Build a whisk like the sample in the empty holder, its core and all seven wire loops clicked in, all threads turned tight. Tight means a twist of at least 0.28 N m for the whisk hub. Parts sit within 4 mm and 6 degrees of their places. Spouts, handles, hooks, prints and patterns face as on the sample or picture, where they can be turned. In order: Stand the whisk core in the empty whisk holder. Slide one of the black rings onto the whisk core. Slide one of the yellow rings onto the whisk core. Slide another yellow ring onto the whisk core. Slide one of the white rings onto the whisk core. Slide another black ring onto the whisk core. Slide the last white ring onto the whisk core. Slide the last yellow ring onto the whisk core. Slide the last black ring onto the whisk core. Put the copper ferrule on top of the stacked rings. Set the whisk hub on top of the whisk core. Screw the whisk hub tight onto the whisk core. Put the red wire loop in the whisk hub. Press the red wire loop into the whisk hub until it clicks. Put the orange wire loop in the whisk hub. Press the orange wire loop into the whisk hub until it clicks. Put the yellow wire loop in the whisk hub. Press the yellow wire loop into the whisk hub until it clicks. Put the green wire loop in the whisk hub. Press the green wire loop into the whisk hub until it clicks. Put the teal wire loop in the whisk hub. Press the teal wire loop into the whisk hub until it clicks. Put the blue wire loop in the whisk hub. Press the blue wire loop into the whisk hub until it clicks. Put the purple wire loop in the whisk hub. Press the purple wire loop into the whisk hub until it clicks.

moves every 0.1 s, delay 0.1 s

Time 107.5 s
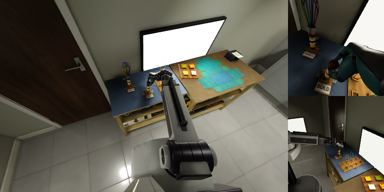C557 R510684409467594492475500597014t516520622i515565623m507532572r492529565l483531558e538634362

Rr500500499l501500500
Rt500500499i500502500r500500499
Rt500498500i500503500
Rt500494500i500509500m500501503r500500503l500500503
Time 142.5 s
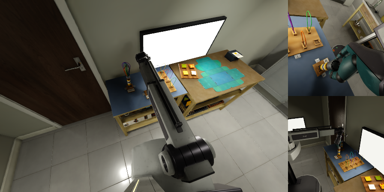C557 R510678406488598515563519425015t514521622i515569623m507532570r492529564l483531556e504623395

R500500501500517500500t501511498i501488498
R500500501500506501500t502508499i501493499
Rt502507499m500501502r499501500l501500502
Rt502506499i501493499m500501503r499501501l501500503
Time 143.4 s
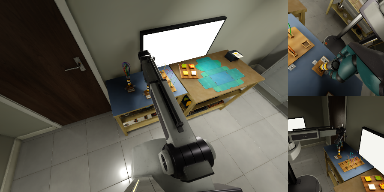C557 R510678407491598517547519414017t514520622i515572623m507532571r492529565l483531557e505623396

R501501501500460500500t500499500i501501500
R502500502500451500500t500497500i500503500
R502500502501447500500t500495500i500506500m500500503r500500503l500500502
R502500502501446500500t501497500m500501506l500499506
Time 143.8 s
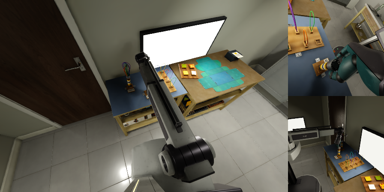C557 R510678407482598508589519458020t514518622i516574623m507532571r492529564l483531556e501623386

R502500503501446500500t501499500m499503510r499501509l500501510
R501500503501446500500t501501500m499503509l500500506
R500500502501446500500m500503509r499502505l500501508
R500499502501446501500m500501505r500501503l500501506
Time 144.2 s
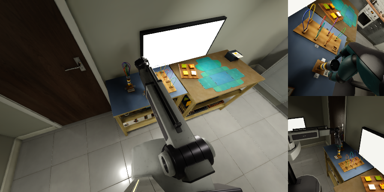C557 R510678407483598490587519546025t515516622i516579623m506535583r491530574l482531565e505623373

R500499502501446501500m500501503r500501503
R500500502501446501500m500501502r500500502
R499500502501446501500l500501502
R499500502501446501500r500500501
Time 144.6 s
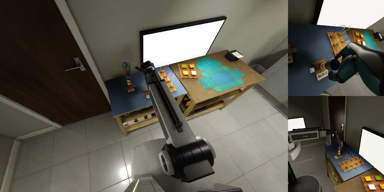C557 R510678407494598481535520592026t515516622i516579623m506536586r491531577l482532570e515623366

R499500501501446501500
R499500501501446501500
R499500501500446502500
R499500501500446502500
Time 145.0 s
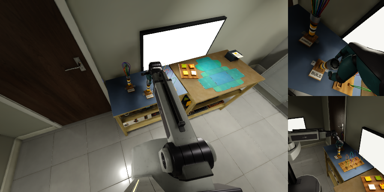C557 R510678407510598483456520588026t515516622i516579623m506536586r491531578l482532570e526623370

R499499500500446501500
R499499499500446501500
R499500499499446501500
R501500499499446501500
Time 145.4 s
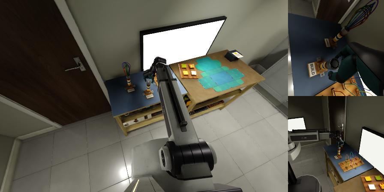C557 R509678407520598497404520518026t515516622i516579623m506536586r491531578l482532570e529623383

R501500499499446501500
R501500499499446501500
R501500499499446500500
R501500499499446500500
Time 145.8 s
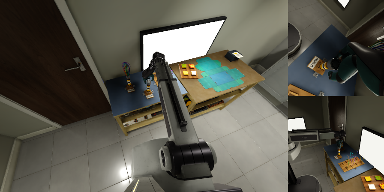C557 R509678407516598513421520442026t515516622i516579623m506536586r491531578l482532570e525623395

R502500499499446500500
R503500500499448500500
R502500500499456500500
R501499500499467499500
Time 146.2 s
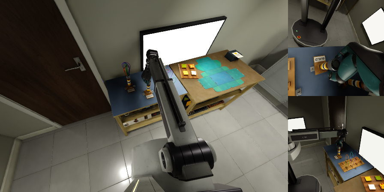C557 R510678407504598519476520405026t515516622i516579623m506536586r491531578l482532570e515623400

R501499500499482499500
hold
hold
hold
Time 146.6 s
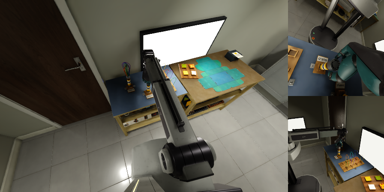C557 R510678407500598519498519402026t515516622i516579623m506536586r491531578l482532570e512623400

R501501500t500504500i499496500
Rt500508500i499493500
R501500501500503500500t500510500i500490500
R500500501500513500500t500499500i500494500
R500500501500525500500t501502499i501491499m500499499r500500498l501500499
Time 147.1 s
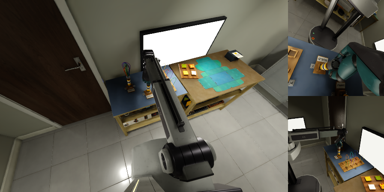C557 R510678407502598519494519402017t514522622i515573623m506536586r491531578l482532570e513623401

R500500501500538500500t502508498i502486498m500498496r500499496l501499496
R499500502500548500500i502486498r500499496l502499496
R499499503500553500500t501510498i501485498m500498496r500499496l502499496
R500499504500555501500m500498496r500499496l502500496
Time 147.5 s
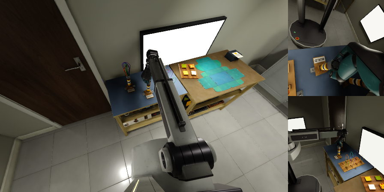C557 R509678407513598515439519423016t515522622i516571623m507535583r492531575l483531567e522623398

R501500504501555501500m500499496r500499496l501499496
R502500504501554500500m500499496r500499496l501499496
R502500504501554500500m500499496r500499496l501499496
R503500504501555500500m500499496r500499496
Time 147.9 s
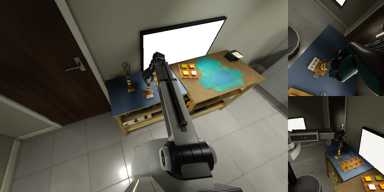C557 R509678407519598501402519492014t515522622i515570623m507533578r492529571l484530561e530623386

R504500504501555500500m500499496r500499496l500500498
R504500503500554499500m500499496r500499496
R505500502500554499500
R505500502501554499500t499510497m500500497r500500497l500501499
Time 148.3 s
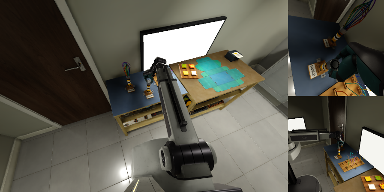C557 R509678407514598486428520567014t516522622i515570623m507532573r492528567l483530558e528623373

R505500501501554499500
R505500500500554499500
R505500500500554499500t498510497m500500498r500501497
R505500499500554498500
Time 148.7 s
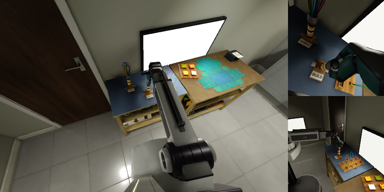C557 R510678408499598480500520598014t516521622i515570623m507532571r492528565l483531557e518623366

R504500498499554498500
R504500498499555499500
R503500498499555499500
R503500497499554499500
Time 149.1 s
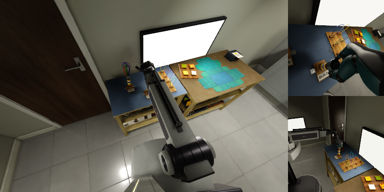C557 R510678407485598488572520567015t515520622i515568623m507532570r492529564l483531556e507623370

R502500497499554499500
R501500497498554499500
R500500498498554500500
R500500498499554500500
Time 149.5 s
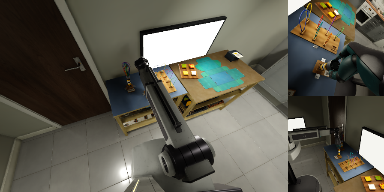C557 R510678407481598504597519482015t514520622i515568623m507532570r492529564l483531556e501623383

R499500498499554500500
R498500499499552500500
R499500500499543501500t501513497i502489498
R499500501500532501500
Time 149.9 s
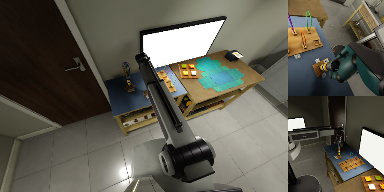C557 R510678406489598515558519421015t514520621i515568623m507532570r492529564l483531556e504624395

R499500501500518501500
hold
hold
Rt501509498i500492498
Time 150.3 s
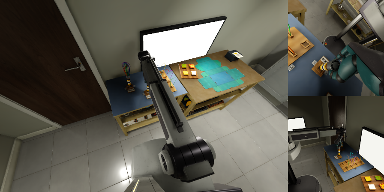C557 R510678406492598516544518412015t513520621i516568623m507532570r492529564l483531556e505624397

R500500502501498500500t500503500i500497500r500500499
R501500502501487500500t500499500i500501500r500500501l500500499
R501500502500474501500r499500500l499500500
R501500502500460501500t500499500r500500499l500500501
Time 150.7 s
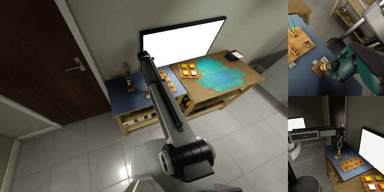C557 R510678406488598514560518422017t514519622i515571623m507532570r492529564l482531556e503624395

R502500503501450501500t500499500i501500500l500500501
R503500503501446500500t500497500i501502500l501500500
R502500503501446500500t500494500i500507500m500500504r500500503l500500502
R501500503501446500500t501495500i500509499m500501506l500500508
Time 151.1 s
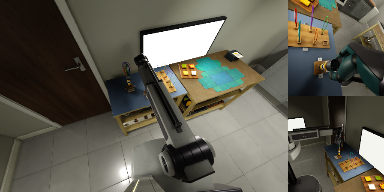C557 R510678407481598501597519488022t514516622i516574623m507532570r492529565l482531557e501623383

R501500503501446500500t501498500i499506499m500503512r499501509l500500506
R500500502501446501500t501501500i499502499m499503512l500501508
R500500502501446501500t500503500i499500500m499503508
R500500502501446501500t500502500m500502505r500501503l500502504
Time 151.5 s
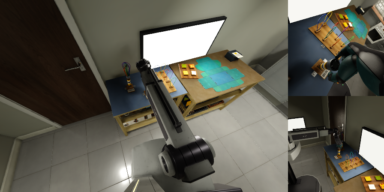C557 R510678407487598485568520571027t515515622i515580623m506535584r492530574l482531566e507623370

R500500502501447501500m500501503r500501503l500501502
R499500502501447501500i500499500r500501503l500501502
R499500501501446501500
R499500501501446502500l500500503
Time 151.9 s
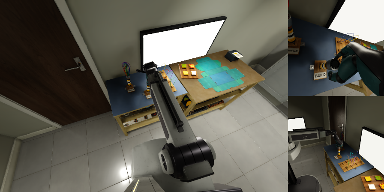C557 R510678407503598480495520598026t515516622i515579623m506536586r492531577l482532568e518623366

R499500501501446502500
R499500501500447502500
R499500501500447501500
R499500500500446501500
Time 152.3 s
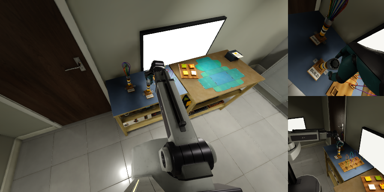C557 R509679407516598488425520563026t515516622i515579623m506536586r492531578l482532570e527623373

R500500499499446502500
R500500499499446502500
R500500499499446501500
R500500499499446501500
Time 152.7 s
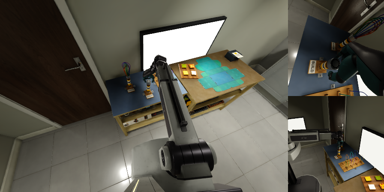C557 R509679407520598501402520498026t515516622i515579623m506536586r492531578l482532570e529623386

R501500499499446501500
R502500499499446500500
R501499499499446500500
R501499499499446500500
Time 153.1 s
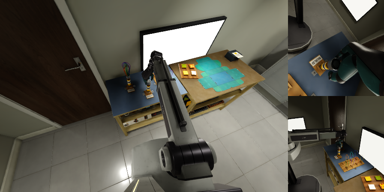C557 R509678407511598517443520420026t515516622i515579623m506536586r492531578l482532570e522623397

R502500500499448500500
R502500500499456500500
R502500500499468499500
R502500500499483499500
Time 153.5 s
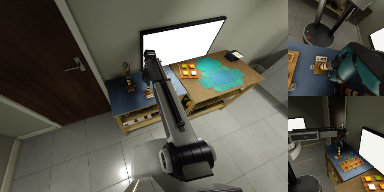C557 R510678407501598519493519402026t515516622i515579623m506536586r492531578l482532570e513624400

R501500501500494500500
R500500501500499500500
hold
R501500500i500497500
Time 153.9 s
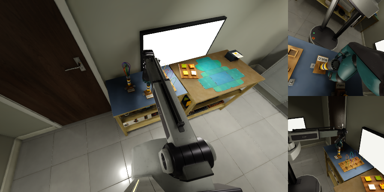C557 R509679407500598519499519402026t515516622i515579623m506536586r492531578l482532570e512624400

Rt500504500i500494500
R501499500500501500500t501507500i500494500
Rt501510500
R501500500500503500500t500508500i500497500
R500500501500513500500t500497500i500497500
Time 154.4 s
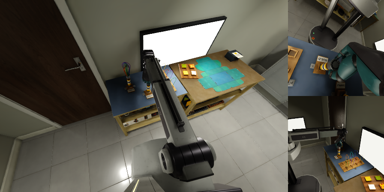C557 R510678406501598519497519402017t515522622i515573623m506536586r492531578l482532570e512623400

R500500501500524500500t500501499i500499500
R500500501500538500500t501507498i500495499m500500498r500500498l501500499
R499500502500549500500t501512497i501490498m500498496r500499496l502499496
R499500502500553500500t501512497i501488498m500498496r500499496
